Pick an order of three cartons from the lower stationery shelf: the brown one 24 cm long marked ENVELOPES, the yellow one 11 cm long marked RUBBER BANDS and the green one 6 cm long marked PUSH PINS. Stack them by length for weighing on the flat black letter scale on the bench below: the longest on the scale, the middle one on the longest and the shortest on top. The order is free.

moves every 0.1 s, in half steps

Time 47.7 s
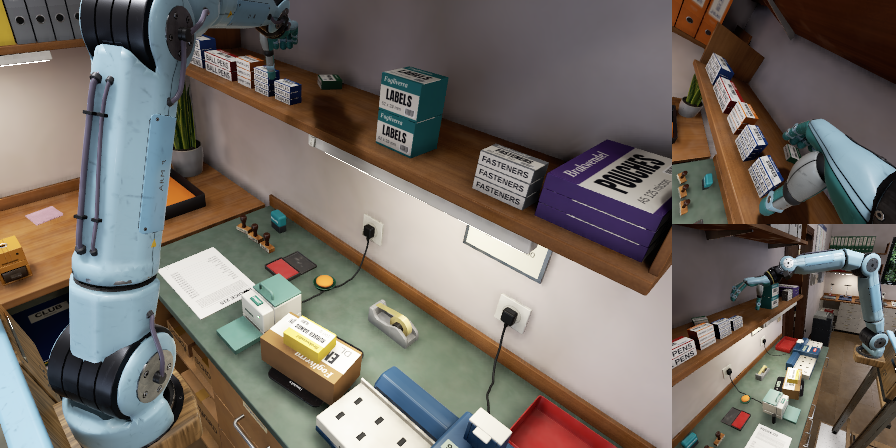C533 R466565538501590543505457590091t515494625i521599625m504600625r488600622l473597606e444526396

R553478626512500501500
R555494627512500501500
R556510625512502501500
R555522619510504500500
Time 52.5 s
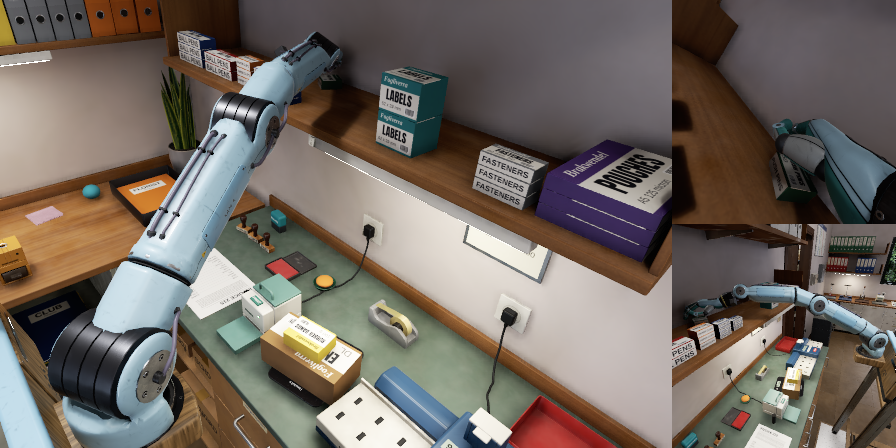C533 R492591586502585553509447584000t546585580i521596625m504596625r488597622l472596607e463574445

R505526503
R504520501
R501512494t501500501
R502506484
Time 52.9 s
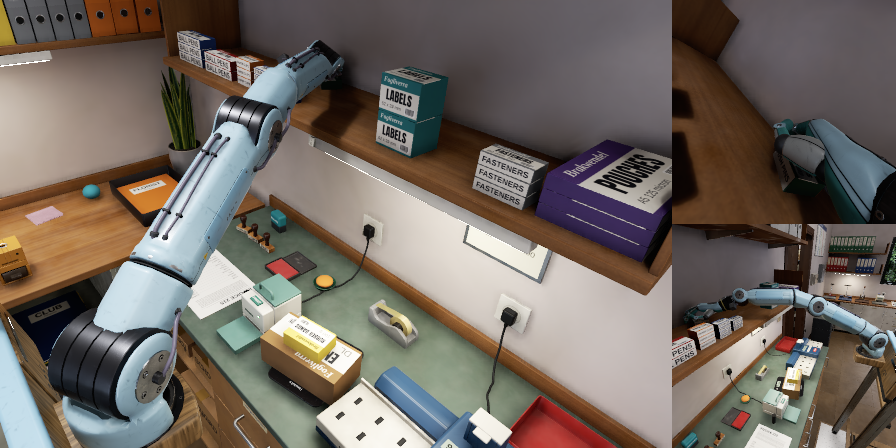C533 R493595587502585553509447584000t545585580i521596625m504596625r488597622l472596607e464575445

R501500471t501500502
R502496459
R502496449
R503496439
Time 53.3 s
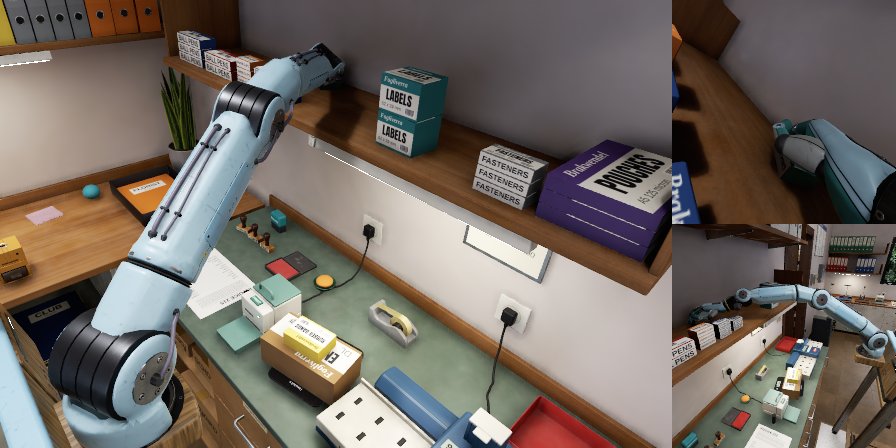C533 R494595582502585553510447584000t546585582i521596625m504596625r488597622l472596607e466566439

R503498431
R502496426
R501496428
R500496434
